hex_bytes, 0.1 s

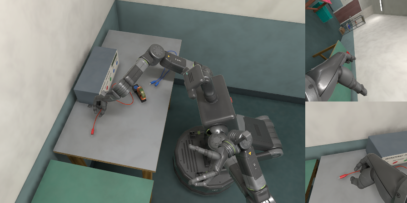R -282 1127 717, -28 82 -50, -75 14 65, 11, tips 15 27 124, 15 63 125, 7 43 74, -10 41 66, -21 39 59. L 143 831 323, -99 -16 -2, 1 -17 99, 96, tips 15 12 123, 21 -106 124, 4 -106 125, -13 -107 122, -28 -104 102. Base. Camera 2056, 1 82 58, 100 -1 0

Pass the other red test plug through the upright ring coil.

81881D84884B7EF73CE1B800800800800836804800800800800800800800800800800800800800800800000800800800800800800800800800800800800800800800800800800
